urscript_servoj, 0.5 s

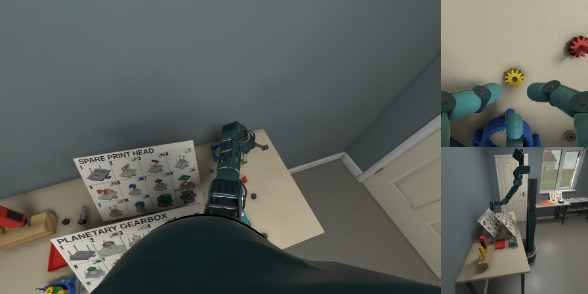R joints 20 33 55 -32 -62 -125, 554 -229 66, 0 0 -100, -39 92 0, 32, tips 0 -25 152, 21 12 152, -22 12 152. Torso joints 822. Base. Camera 100 -18 856, 55 -13 -82, -23 -97 0
servoj([0.3532, 0.5781, 0.9615, -0.5531, -1.0907, -2.1792])
rq_move(199)
set_thumb([0.000, -0.025, 0.152])
set_index([0.021, 0.012, 0.152])
set_middle([-0.022, 0.012, 0.152])
set_torso([0.822])
set_base([0.000, 0.000, 0.0000])

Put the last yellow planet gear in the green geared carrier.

servoj([0.3523, 0.5816, 0.9220, -0.5680, -1.0557, -2.1552])
rq_move(200)
set_thumb([0.000, -0.024, 0.152])
set_middle([-0.021, 0.012, 0.152])
set_base([0.000, 0.000, -0.0002])
